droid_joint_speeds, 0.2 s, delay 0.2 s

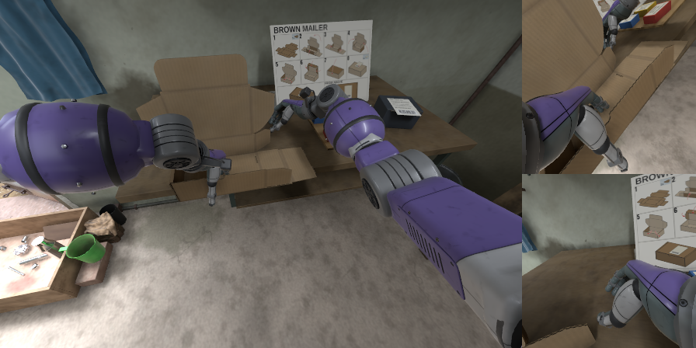R joints 88 19 -21 41 69 -54 4, 748 -164 860, 6 69 -72, 100 -6 3, 42, tips 15 19 124, 21 75 125, 4 76 125, -12 76 122. L joints 121 33 -105 108 56 -62 68, 523 30 845, -10 3 -99, -94 33 10, 96, tips 15 9 124, 21 -102 126, 4 -103 125, -12 -103 122. Torso joints 367. Base. Camera 182 -15 1244, 66 -13 -74, -19 -98 0

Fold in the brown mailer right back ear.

[0.12, -0.10, 0.01, -0.24, 0.04, -0.02, -0.11, 0.56, 0.000, 0.000, 0.000, 0.000, 0.000, 0.000, 0.000, 0.000, 0.000, 0.000, 0.000, 0.000, -0.05, -0.01, -0.01, -0.03, -0.05, 0.02, 0.01, 0.00, 0.000, 0.000, 0.000, 0.000, 0.000, 0.000, 0.000, 0.000, 0.000, 0.000, 0.000, 0.000, -0.001, 0.000, 0.000, 0.00]
